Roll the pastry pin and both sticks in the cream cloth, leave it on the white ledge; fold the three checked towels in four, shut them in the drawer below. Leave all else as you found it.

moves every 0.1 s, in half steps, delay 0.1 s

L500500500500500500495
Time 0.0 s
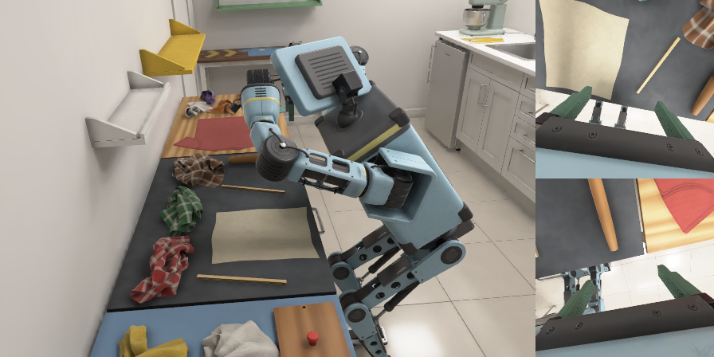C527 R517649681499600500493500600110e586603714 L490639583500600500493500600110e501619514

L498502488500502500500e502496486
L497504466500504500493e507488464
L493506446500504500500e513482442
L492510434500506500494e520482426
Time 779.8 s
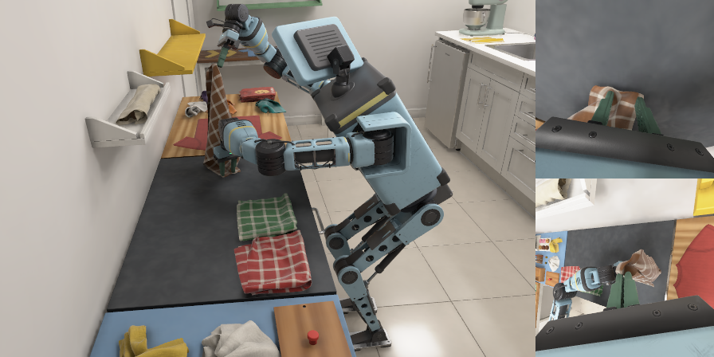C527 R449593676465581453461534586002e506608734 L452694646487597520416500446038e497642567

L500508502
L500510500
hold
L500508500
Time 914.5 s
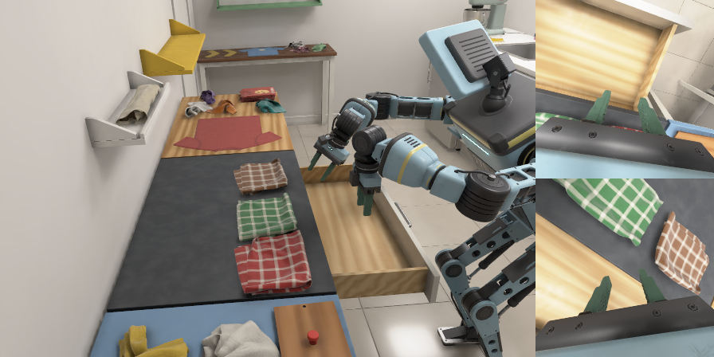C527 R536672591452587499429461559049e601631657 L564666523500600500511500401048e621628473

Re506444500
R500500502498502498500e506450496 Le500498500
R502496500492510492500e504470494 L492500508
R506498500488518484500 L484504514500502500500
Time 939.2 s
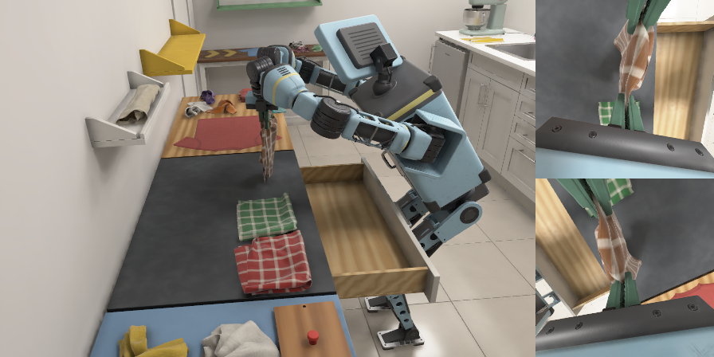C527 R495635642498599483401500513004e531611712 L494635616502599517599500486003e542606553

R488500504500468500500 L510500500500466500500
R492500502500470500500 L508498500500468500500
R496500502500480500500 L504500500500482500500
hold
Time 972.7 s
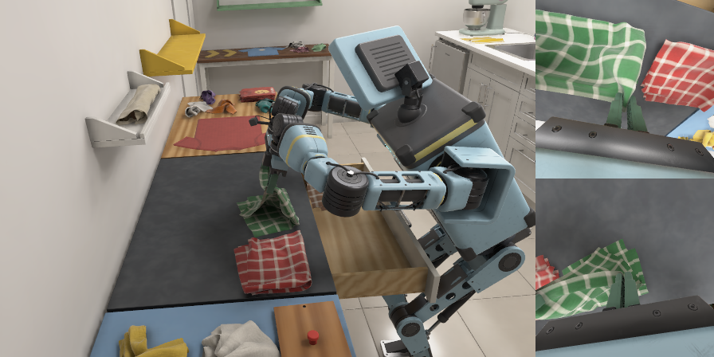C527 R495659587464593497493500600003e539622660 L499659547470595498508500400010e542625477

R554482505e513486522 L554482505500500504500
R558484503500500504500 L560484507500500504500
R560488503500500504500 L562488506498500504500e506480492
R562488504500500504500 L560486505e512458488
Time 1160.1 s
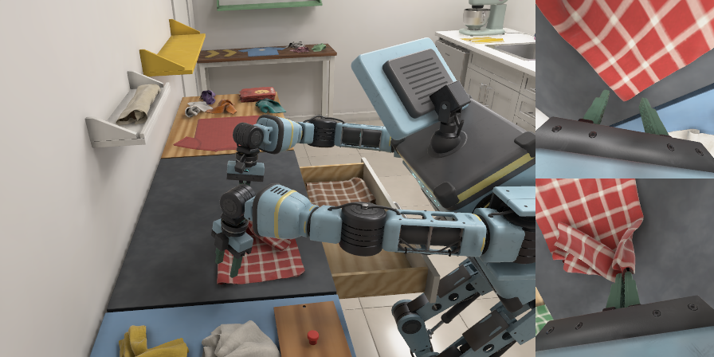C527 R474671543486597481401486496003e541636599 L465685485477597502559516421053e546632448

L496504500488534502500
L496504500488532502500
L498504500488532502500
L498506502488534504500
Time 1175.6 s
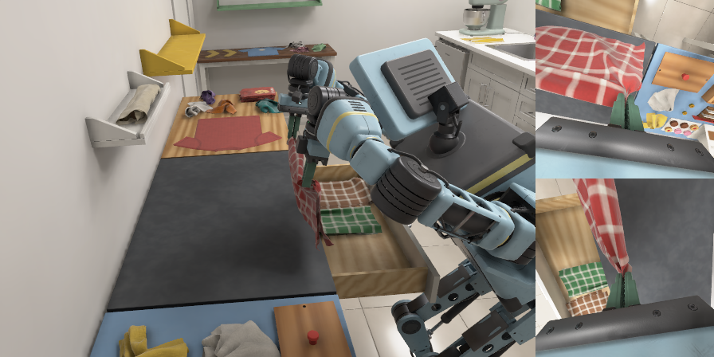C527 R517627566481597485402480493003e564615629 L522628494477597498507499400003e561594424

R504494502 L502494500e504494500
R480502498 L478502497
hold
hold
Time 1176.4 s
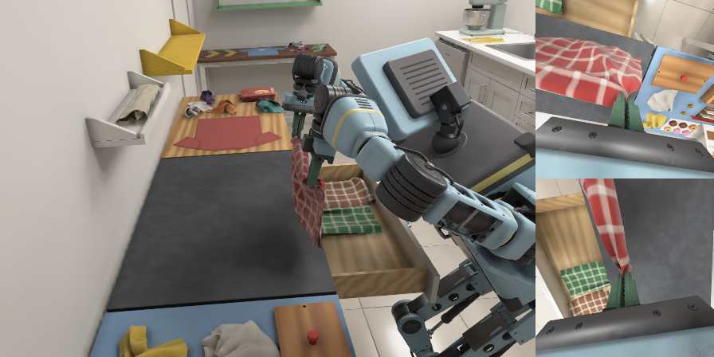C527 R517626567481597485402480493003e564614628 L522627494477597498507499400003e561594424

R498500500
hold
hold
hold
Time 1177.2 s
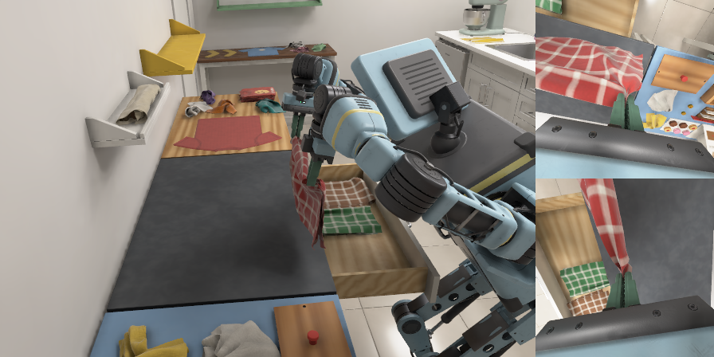C527 R517626566481597485402480493003e563614628 L523627494477597498507499400003e561594424

hold
hold
hold
hold
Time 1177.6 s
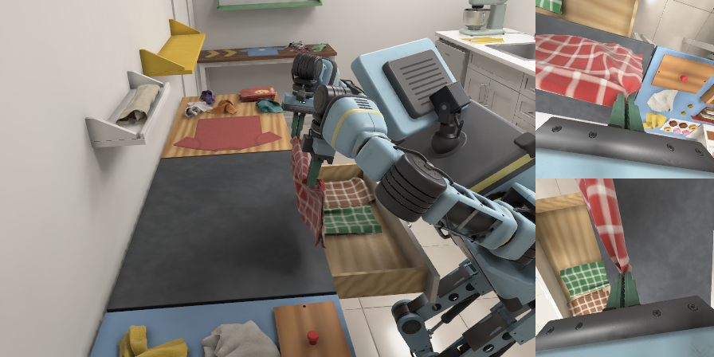C527 R517626566481597485402480493003e563614628 L523627494477597498507499400003e561594424

hold
hold
hold
hold
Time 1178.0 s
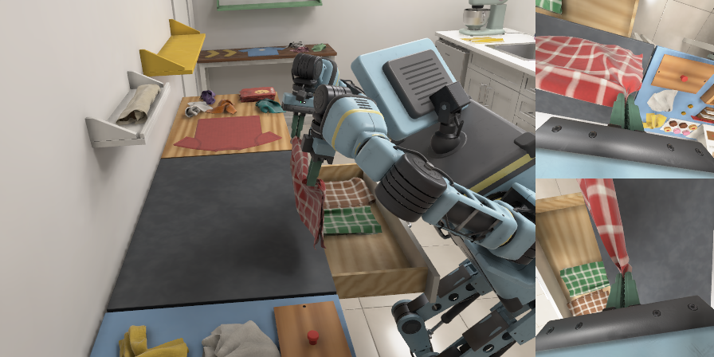C527 R517626566481597485402480493003e563614628 L523627494477597498507499400003e561594424

hold
R510506502 L508506500
R518514502 L516512500
R522520501 L522518503
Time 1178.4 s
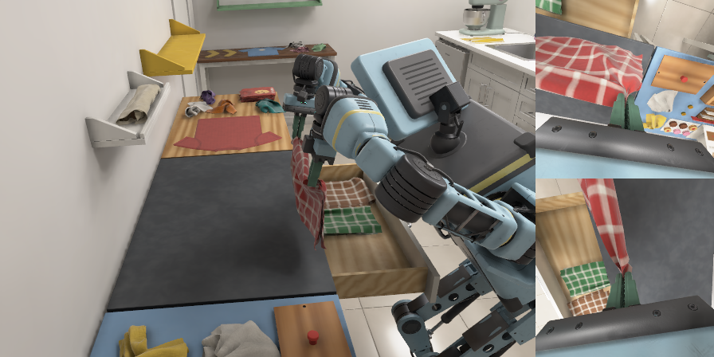C527 R519628567481597485402479493003e565615630 L524629494477597498507499400003e561594423

R524526501 L524522503
R520528502 L520526502502500500500
R514528500498500500500 L514526502
R506528500 L506526502500500500500
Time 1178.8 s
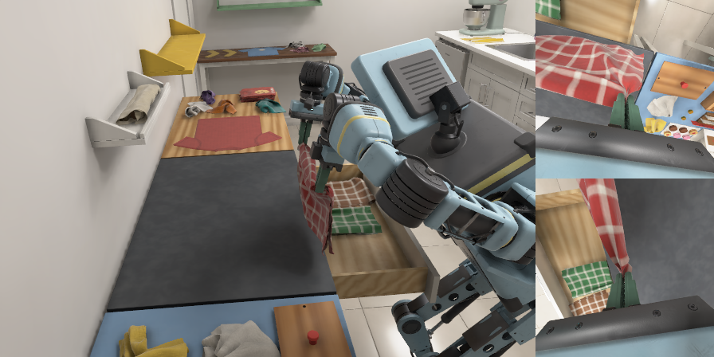C527 R523634567481597485402479493003e567618633 L528634494476597498507500400003e561596421

R500528500 L500526502
R494528500 L494528500
R490528500 L490528500
R488528500 L486530500
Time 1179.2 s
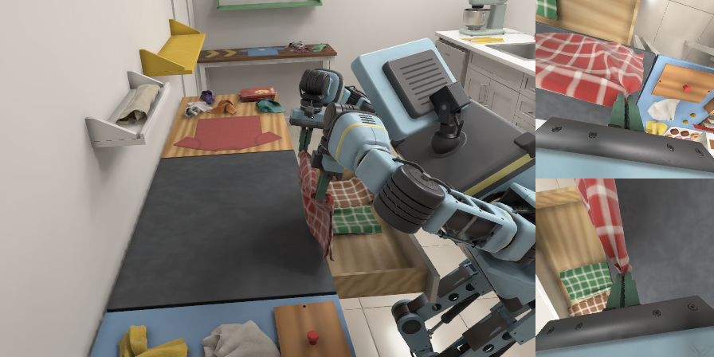C527 R522640567481597484402480494003e568621634 L527640495476597498507500400003e559598421

R486528500 L484530500
R484530500e500508502 L484528500
R480530498e498506500 L482530498
R476530497 L476532497
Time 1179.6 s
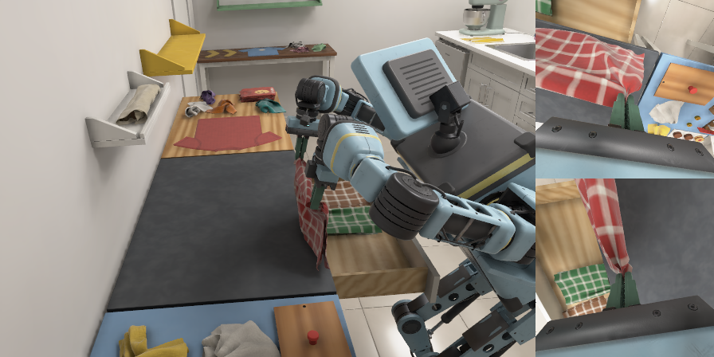C527 R519647566481597484402480494003e567623634 L524647494476597498507500400003e557602421

R470532497 L470530497
R464532499 L466530497
R460532497 L460532497
R456532497 L456532497
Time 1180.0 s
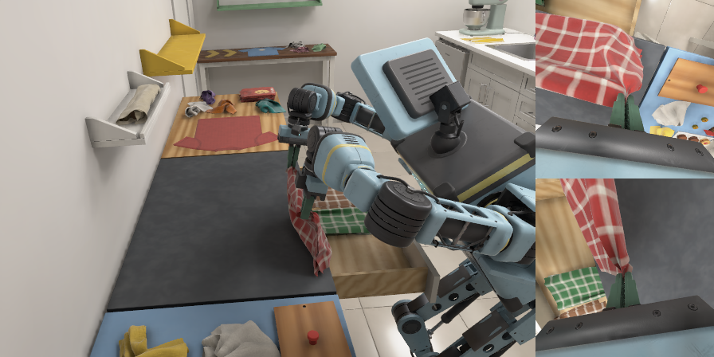C527 R511654566481597484402480494003e564626632 L516654494476597498507500400003e555607422

R452530497 L452532495
R452530497 L450532495
R452532497 L450532495
R450532497e480504482 L450532495
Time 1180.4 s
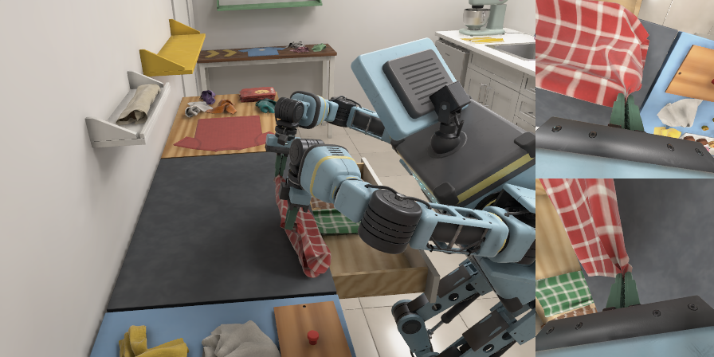C527 R500661565481597484402480494003e560629628 L505661493477597498507500400003e553612424

R452532497 L452530497e492516516
R456530497502498502500 L456530497
R458530497 L456528495
R458532497 L458534495
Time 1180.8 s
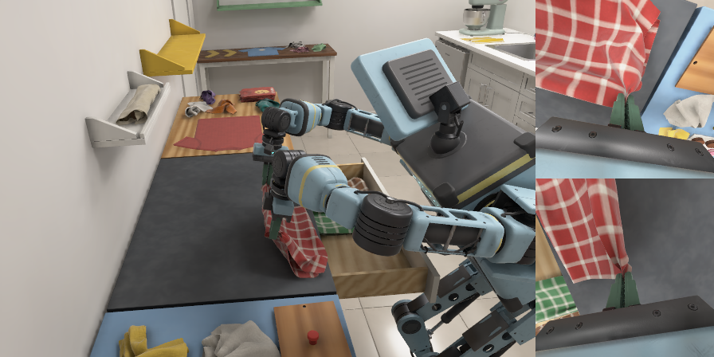C527 R490668564481597485402479493003e555630624 L495668492476597499507500400003e550616428

R456530497 L456530495
R458530497 L456530497
R458530497 L458530497
R458528497 L458530495
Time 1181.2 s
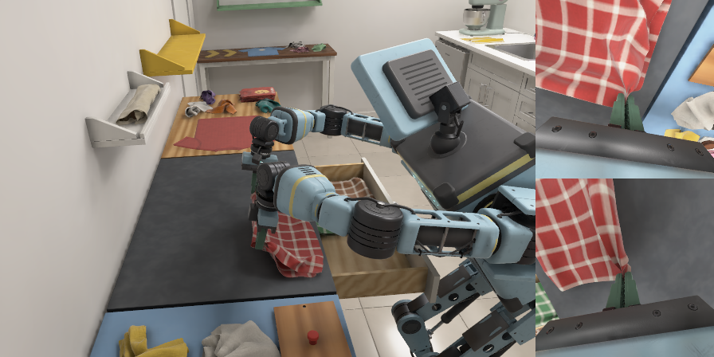C527 R480674564481597484402479493003e551633618 L485674492477597499507500400003e548622433

R460530499 L460530495
R462528497 L462528497
R466526497 L464528497498500502500
R470526499 L468526497
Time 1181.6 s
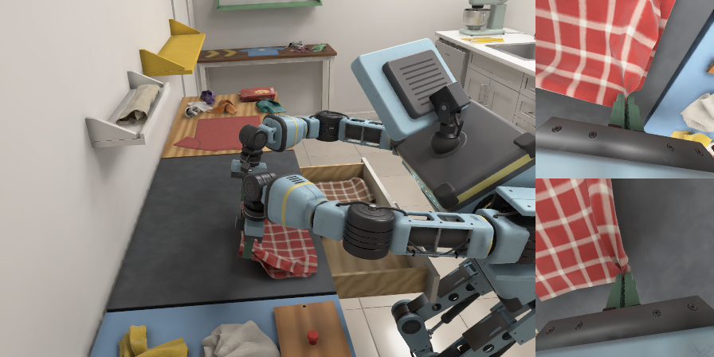C527 R472681563481597484402479493003e547636612 L477681491476597498507500400003e547627439

R472524499 L472526497
R474524497 L474524495
R476524497 L476524497
R480524500 L478522497
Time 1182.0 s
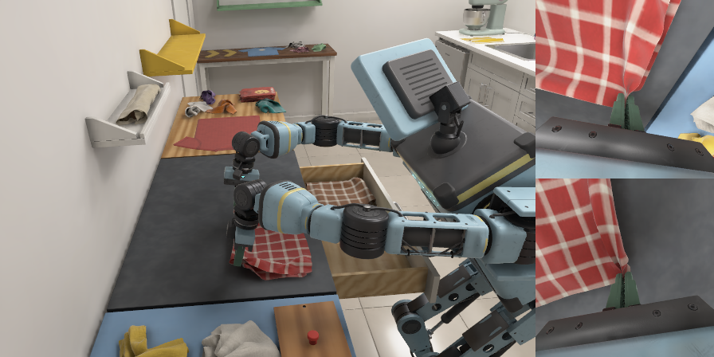C527 R466686563480597484402479493003e544639607 L471686491476597498507500400003e546631445

R482520500 L482522498
R486516500 L486518498
R490512500 L490512500
R494506500 L494506500
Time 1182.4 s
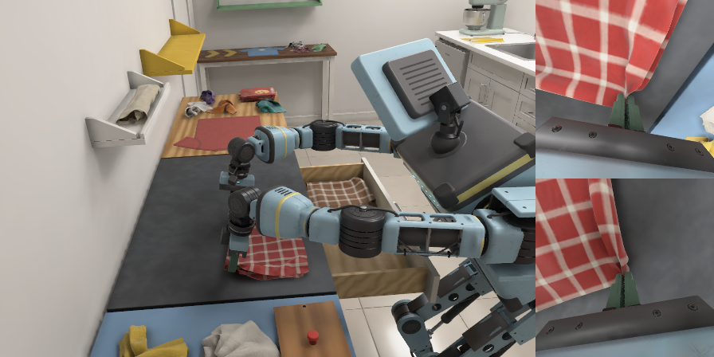C527 R462690562480597484402479493003e543640603 L467690491476597498507500400003e546634450

R498502500
hold
hold
L500500498
hold
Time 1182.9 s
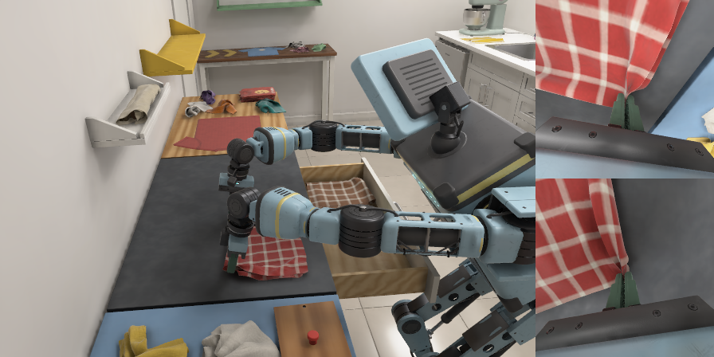C527 R462691562480597484403479493003e542641603 L467690491476597498507500400003e546634450

hold
R502498502
hold
hold
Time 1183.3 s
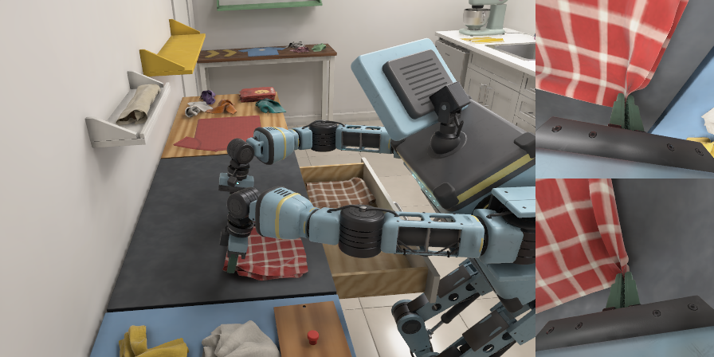C527 R462690562480597484403479493003e543641604 L467690490476597498507500400003e546634450

hold
R496506500 L498506498
R492510500 L494510498
R490512500500500498500 L492512498
R492510500 L494510498500500498500
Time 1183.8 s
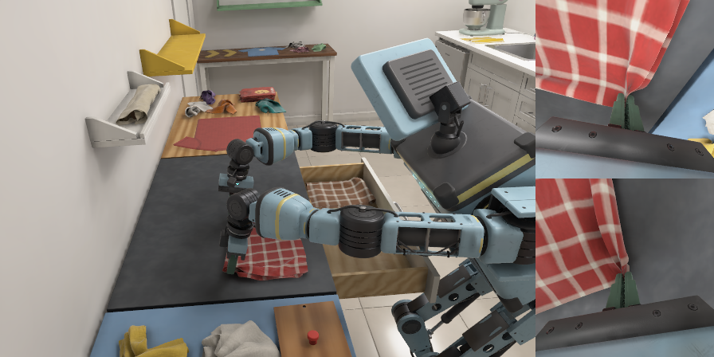C527 R461692562480597484402479493003e542641602 L466692490476597499507500400003e547636452

R496508500 L496506498
hold
hold
hold
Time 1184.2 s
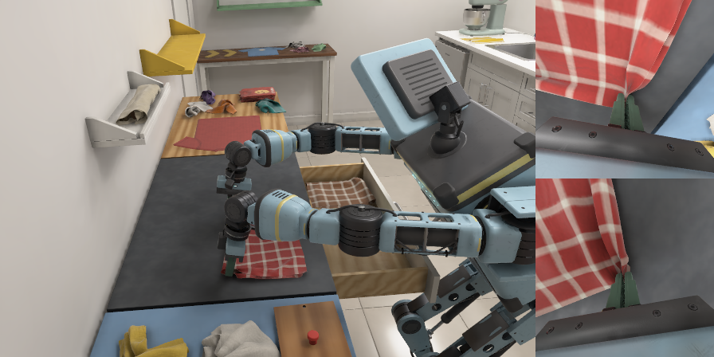C527 R460693562481597484402480493003e542642601 L466693490476597499507500400003e547636454

R500500502502500500510 L498500498498500500510
L498500498498500502509
L500500500
R500500500500498502505 L500500498500498500507
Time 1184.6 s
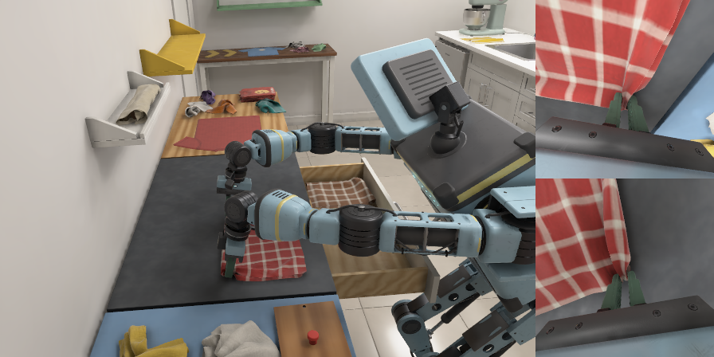C527 R460693563481597485402480493013e541642601 L465693490476597498507500400012e547636454

R498500502 L498498496
R498498506500500500506 L498498496500500500511
R498496504 L498496496
R498494504500500500505 L498494494500500500505
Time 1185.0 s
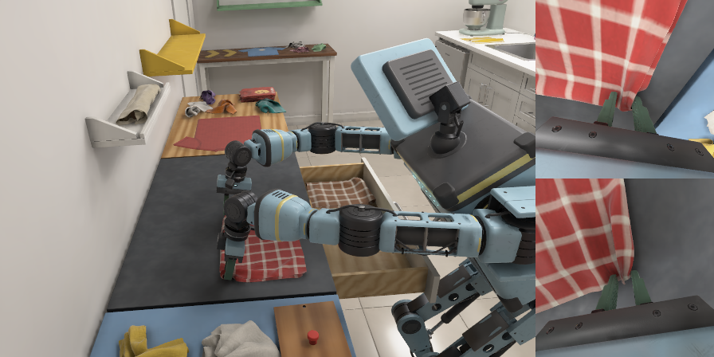C527 R460692563480597485402479493024e542641601 L465692489476597498507500400028e547636454

R498490506 L498490494
R498484508500500500504 L500484494500500500505
R498474506 L500474494
R500466506500500500504e500476502 L500466494500500500504
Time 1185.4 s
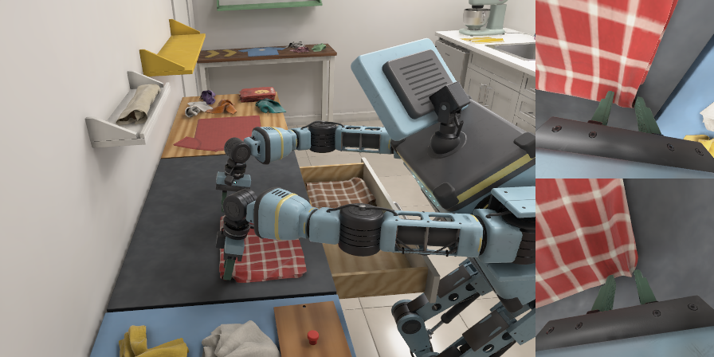C527 R460689565480597485402479493033e542640601 L465689487476597498508500400038e547634452

R502460504 L502460498
R502456504500500500504 L504456500500500500504
R506448500 L506448502
R510442500500500500504 L510444504500500500504
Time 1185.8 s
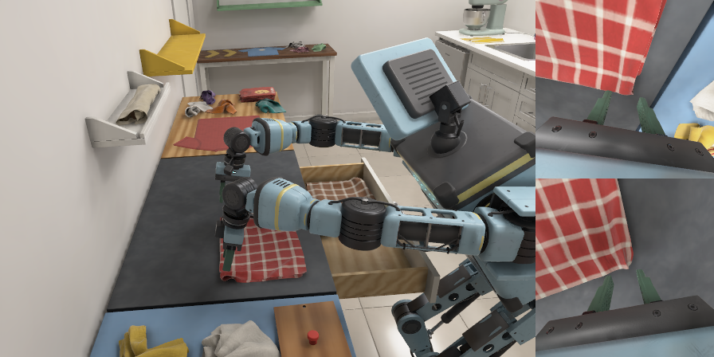C527 R460679566480597485403479493041e542634602 L466679487476597498508499400046e547629451

R512448500 L510448506
R510458500 L510458504
R506478500 L506478502
L502494500
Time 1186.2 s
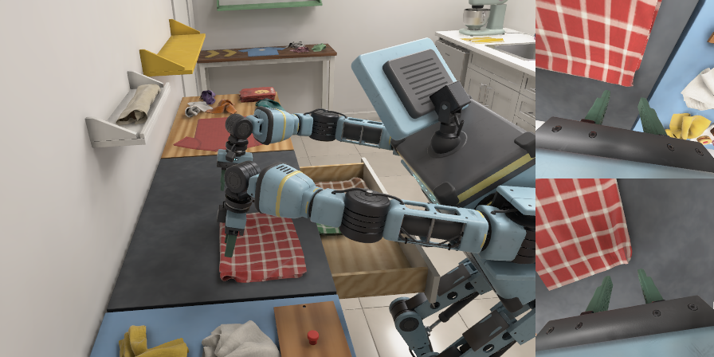C527 R462670566480597485403479492045e543631603 L468670488475597498507500400050e547624450

hold
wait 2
B500497500
B500492500
B500486500
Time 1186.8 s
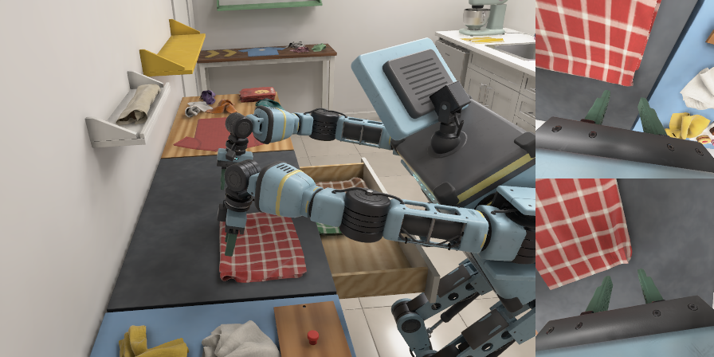C527 R462670567480597485403479492045e543631605 L468670489476597498508500400050e547624451

B500481500
B499476500
B499472500
B499469500
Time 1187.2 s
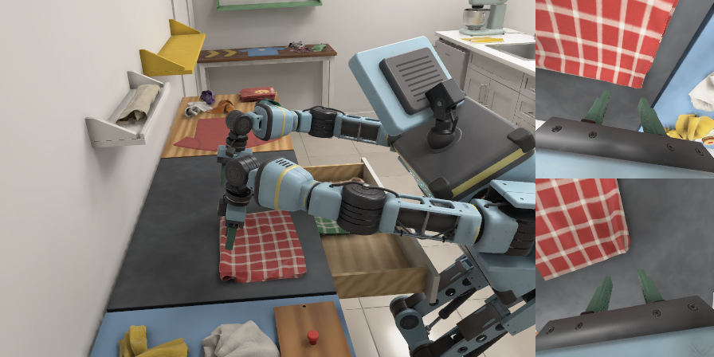C527 R462670575480597485403479492045e542631615 L467670498476597498507500400050e547624461

R500500502 B500467499
B500466499
B499465500
B499465500
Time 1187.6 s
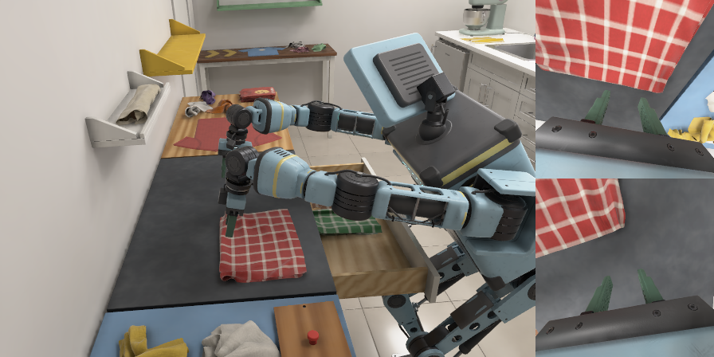C527 R461670591480597485402479493045e541631630 L466670513476597498507499400050e545624477

B499467500
B499470500
B500472500
B500476500
